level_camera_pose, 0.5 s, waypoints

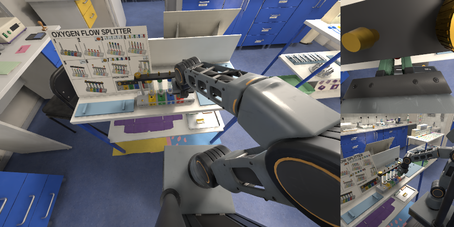R 51 420 372, -4 94 34, 99 0 11, 17. Base. Camera 495, 0 86 52, 100 0 0
R513605343496594534599500511017 B500500500

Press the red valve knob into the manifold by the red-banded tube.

R513609343496594534599500511000
